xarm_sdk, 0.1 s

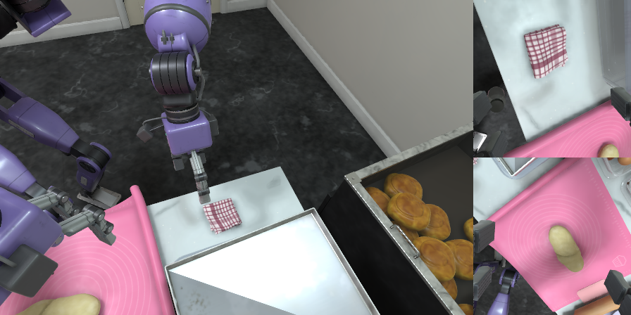R 647 -276 289, 0 0 -100, 0 -100 0, 128. L 681 8 117, 26 -27 -93, 65 -66 37, 128. Camera 873 -264 684, -20 54 -82, 91 41 5
right.set_servo_cartesian([646.8, -276.1, 288.6, -179.9, 0.0, 0.0])
right.set_gripper_position(850)
left.set_servo_cartesian([680.7, 7.6, 116.6, 158.1, 0.1, 44.8])
left.set_gripper_position(848)

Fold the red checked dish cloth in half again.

finish()
